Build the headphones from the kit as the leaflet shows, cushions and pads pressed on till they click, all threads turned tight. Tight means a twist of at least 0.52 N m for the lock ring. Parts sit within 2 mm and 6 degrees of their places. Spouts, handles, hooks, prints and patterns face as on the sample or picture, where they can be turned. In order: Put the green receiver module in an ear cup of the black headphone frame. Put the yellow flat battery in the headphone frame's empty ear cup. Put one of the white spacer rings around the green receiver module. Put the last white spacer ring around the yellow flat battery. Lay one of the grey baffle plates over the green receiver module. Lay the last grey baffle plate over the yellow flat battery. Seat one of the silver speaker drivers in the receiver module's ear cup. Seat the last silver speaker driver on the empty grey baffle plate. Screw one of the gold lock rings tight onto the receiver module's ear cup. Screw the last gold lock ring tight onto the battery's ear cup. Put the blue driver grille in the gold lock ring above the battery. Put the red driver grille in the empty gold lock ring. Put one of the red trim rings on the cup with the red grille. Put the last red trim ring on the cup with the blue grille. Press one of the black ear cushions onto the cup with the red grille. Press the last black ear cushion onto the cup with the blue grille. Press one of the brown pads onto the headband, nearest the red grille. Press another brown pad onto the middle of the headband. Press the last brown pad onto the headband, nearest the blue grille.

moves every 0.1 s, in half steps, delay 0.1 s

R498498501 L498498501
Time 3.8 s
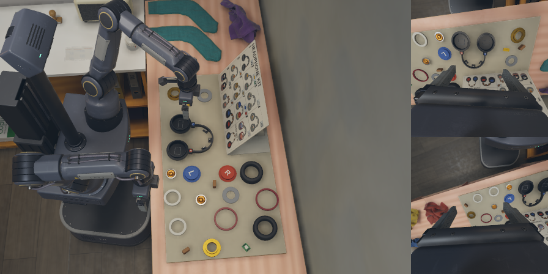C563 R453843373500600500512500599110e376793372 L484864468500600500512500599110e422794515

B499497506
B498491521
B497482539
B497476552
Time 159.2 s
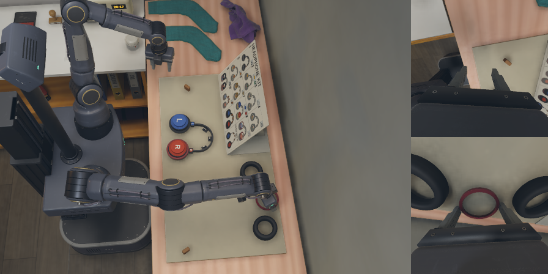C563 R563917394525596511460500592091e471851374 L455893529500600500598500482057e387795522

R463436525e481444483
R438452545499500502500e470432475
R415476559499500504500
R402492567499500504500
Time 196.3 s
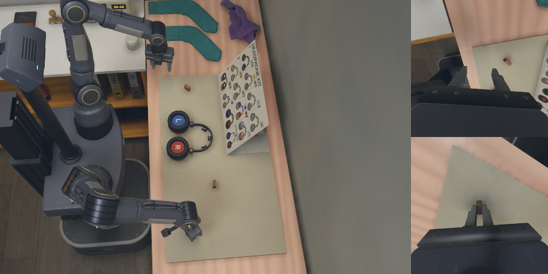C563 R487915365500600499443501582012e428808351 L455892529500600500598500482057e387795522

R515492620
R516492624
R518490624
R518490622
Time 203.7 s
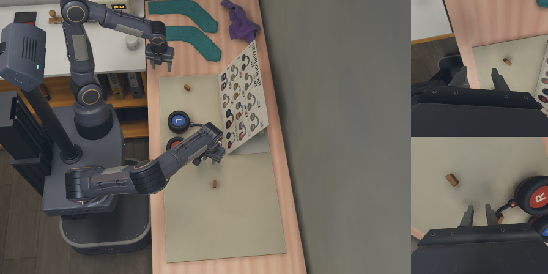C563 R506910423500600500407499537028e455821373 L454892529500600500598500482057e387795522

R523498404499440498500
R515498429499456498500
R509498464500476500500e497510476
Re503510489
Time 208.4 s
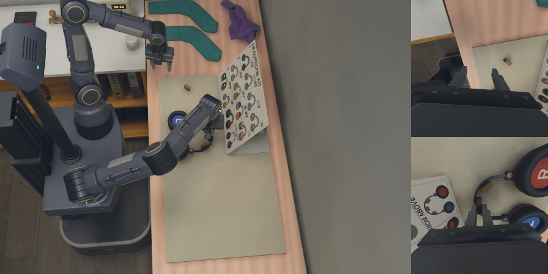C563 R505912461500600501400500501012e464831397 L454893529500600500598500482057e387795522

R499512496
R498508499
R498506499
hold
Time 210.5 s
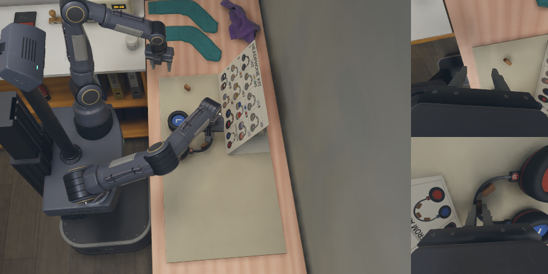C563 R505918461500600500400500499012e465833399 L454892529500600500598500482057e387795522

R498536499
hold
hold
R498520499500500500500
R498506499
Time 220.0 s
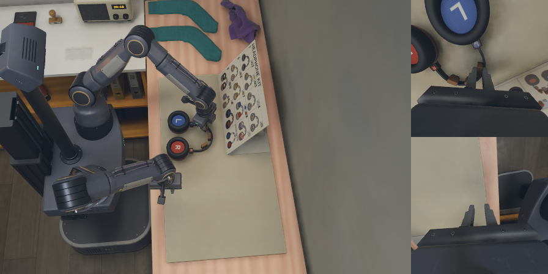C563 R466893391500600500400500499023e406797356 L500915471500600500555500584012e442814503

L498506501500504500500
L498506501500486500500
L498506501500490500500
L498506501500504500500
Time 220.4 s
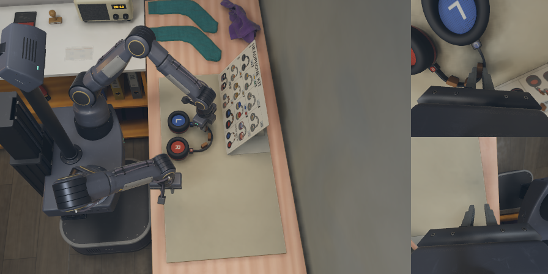C563 R466893391500600500400500499023e406797356 L500916471500600500553500585012e442814502

L498508501500508500500
L498506501
hold
hold
L498510501
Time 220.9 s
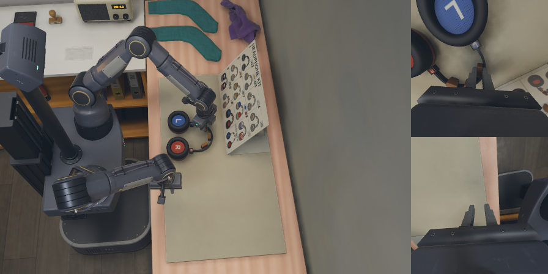C563 R466893391500600500400500499023e406797356 L500917471500600500556500583012e443815502

L498520501
L498526501
L498534501
L497536503
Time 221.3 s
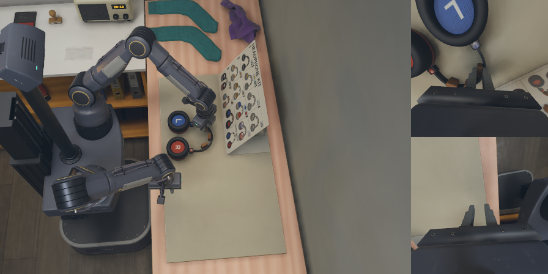C563 R466892391500600500400500499023e407797356 L500918471500600500556500583012e444816502

hold
hold
L498520501
R501498502 L498504501
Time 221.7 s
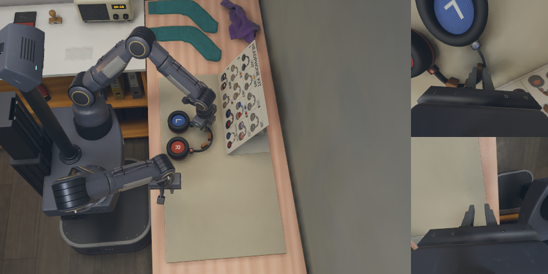C563 R466893391500600500400500499023e406797356 L500918471500600500556500583012e443816502

L496498501501500496500
L496492501500500494500
hold
L498494501
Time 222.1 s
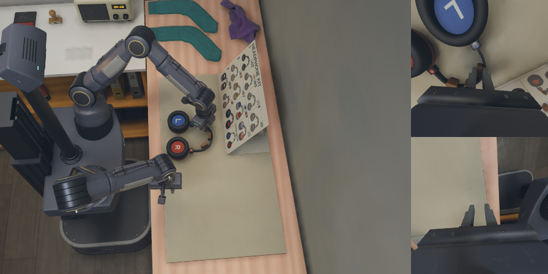C563 R466892391500600500400500499023e406797356 L500917471502600500556499583012e442814503

hold
hold
L498500501501500502500
L498504501501500504511
L498504501
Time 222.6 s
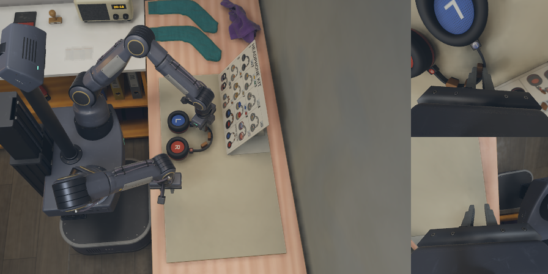C563 R466892391500600500400500499023e406797356 L500917471502600500556499583012e442814502

hold
L498500501500500500500
hold
hold
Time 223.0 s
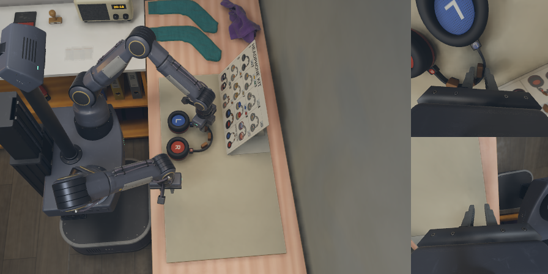C563 R466892391500600500400500499023e406797356 L500918471501600500556500583023e443815502

L496474501
L489450505
L464432520
L436428537500500500540
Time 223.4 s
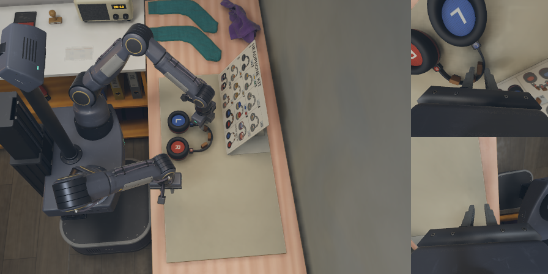C563 R466893391500600500400500499023e406797356 L497909473501600500556499583023e437810505

L417428546500500500540
L412430550501500502540
L428444541501500502540
L450460529501500502539
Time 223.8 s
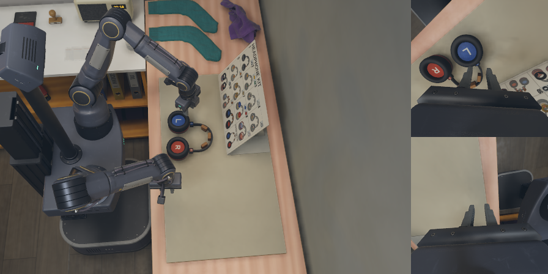C563 R466892391500600500400500499023e406797356 L481895482501600500556499583046e418799512

L471480516
hold
L498500501
hold
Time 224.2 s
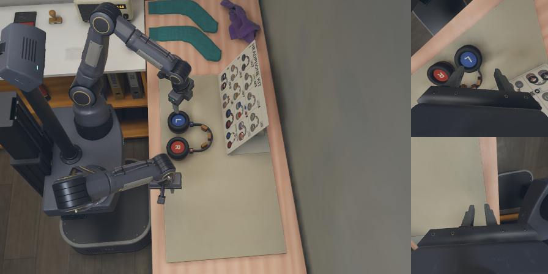C563 R466892391500600500400500499023e406797356 L478893484500600500556500583070e414798514

hold
hold
hold
hold
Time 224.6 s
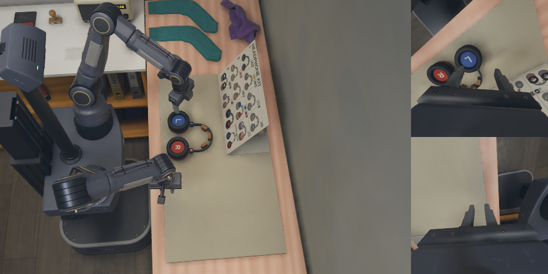C563 R466892391500600500400500499023e406797356 L478893484500600500556500583070e414798514

hold
hold
hold
hold
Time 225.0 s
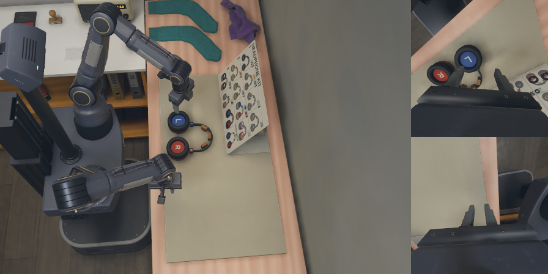C563 R466892391500600500400500499023e406797356 L478893484500600500556500583070e414798514

done
